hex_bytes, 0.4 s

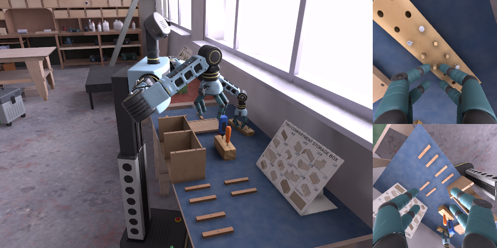R 95 414 974, 6 100 2, -88 4 47, 60, tips 19 -38 131, 19 38 131, -19 38 131, -19 -39 131. L 374 838 1730, 1 100 0, 94 -1 -35, 15, tips 19 16 131, 19 -16 131, -19 -16 131, -19 16 131. Base. Camera 1735, 0 43 90, 100 1 0

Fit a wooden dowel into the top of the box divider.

80080080080080080077D800800800800800800800800800800800800800800800800800800FFF8007A980780086F7FA80085B7FF8007A5800800800800
